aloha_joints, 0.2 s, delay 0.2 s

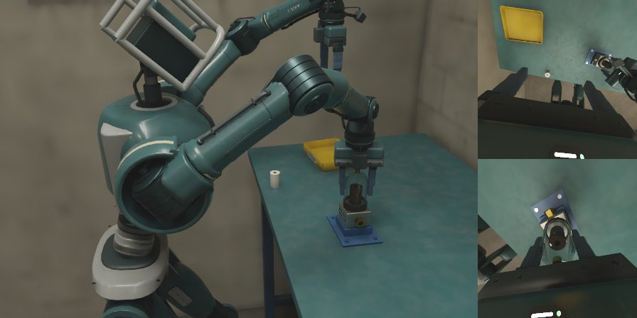R joints 127 1 -136 80 -40 63 154, 492 -18 118, 0 0 -100, 97 -24 0, 55. L joints 126 34 -94 68 -67 115 -142, 491 232 358, 0 0 -100, 0 -100 0, 110. Torso joints 380. Base. Camera 127 -976 670, 8 91 -42, 99 -10 -5
[2.196, 0.588, -1.647, 1.188, -1.169, 2.010, -2.470, 1.00, 2.214, 0.018, -2.369, 1.403, -0.693, 1.094, 2.692, 0.50, 0.380, 0.000, 0.000, 0.000]

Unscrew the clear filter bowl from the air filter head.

[2.198, 0.587, -1.646, 1.186, -1.168, 2.012, -2.470, 1.00, 2.101, 0.119, -2.173, 1.404, -0.921, 1.211, 1.906, 0.41, 0.379, 0.000, 0.000, 0.000]
